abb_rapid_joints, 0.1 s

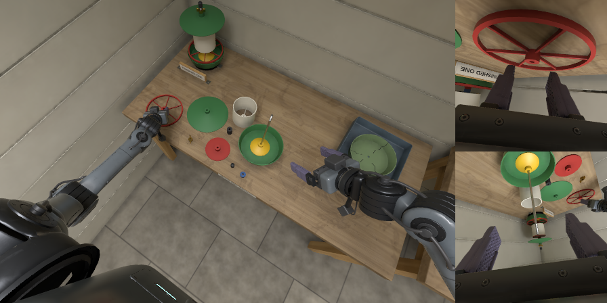R joints 52 48 -60 115 -53 -18 76, 497 -66 342, 36 61 -71, -87 50 0, 94. L joints -5 30 -1 71 8 -29 45, 490 587 57, 61 46 -64, -60 80 0, 46. Torso joints 537. Base. Camera 207 30 904, 31 20 -93, 54 -84 0
T_ROB_R: MoveAbsJ [52.4,47.8,-60.3,115.4,-53.2,-17.5,76.3], vmax, fine, tool0;
T_ROB_R: g_MoveTo 94.0;
T_ROB_L: MoveAbsJ [-5.3,29.9,-1.1,71.4,8.2,-29.0,44.9], vmax, fine, tool0;
T_ROB_L: g_MoveTo 46.3;
Set_torso [536.9];
Set_base [0.0,0.0,0.0];

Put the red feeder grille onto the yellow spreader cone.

T_ROB_R: MoveAbsJ [52.4,47.8,-60.2,115.3,-53.2,-17.5,76.3], vmax, fine, tool0;
T_ROB_L: MoveAbsJ [-3.3,29.7,-1.6,68.3,7.9,-27.5,44.8], vmax, fine, tool0;
Set_base [0.0,0.1,0.0];
